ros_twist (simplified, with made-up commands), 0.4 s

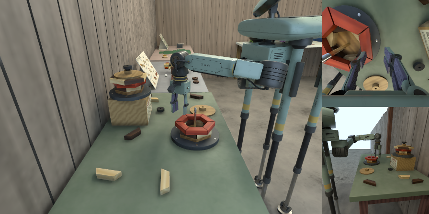R 648 44 112, 0 0 -100, 57 -82 0, 47. Base. Camera 965 868 531, -23 -88 -42, -96 27 -4

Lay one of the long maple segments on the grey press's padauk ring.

twist: {linear: {x: -0.032, y: -0.240, z: -0.012}, angular: {x: 0.01, y: 0.00, z: -0.63}}
gripper: {position: 0.047}
cmd_vel: {linear: {x: 0.000, y: 0.000}, angular: {z: 0.000}}
